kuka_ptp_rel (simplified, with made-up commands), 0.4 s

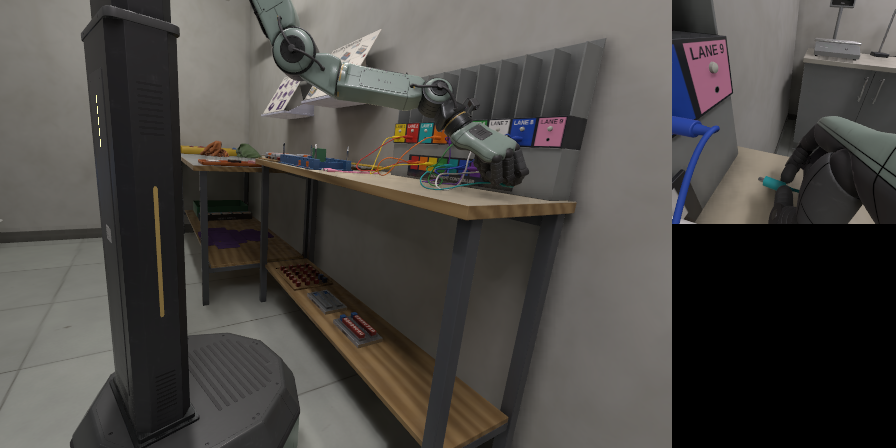R joints 50 22 62 -28 -44 84, 495 -559 876, 47 -17 -87, -35 -94 0, 0, tips 22 43 128, 24 68 131, 8 54 76, -14 51 68. Torso joints 792. Base. Camera -312 -827 934, 69 69 -23, 72 -69 7

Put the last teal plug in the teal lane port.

PTP_REL {A1 2.63, A2 -5.98, A3 18.59, A4 7.38, A5 -10.21, A6 -11.05}
SET_thumb({thumb_x 0.9, thumb_y 1.2, thumb_z -0.4})
SET_index({index_x 0.6, index_y -1.1, index_z -0.3})
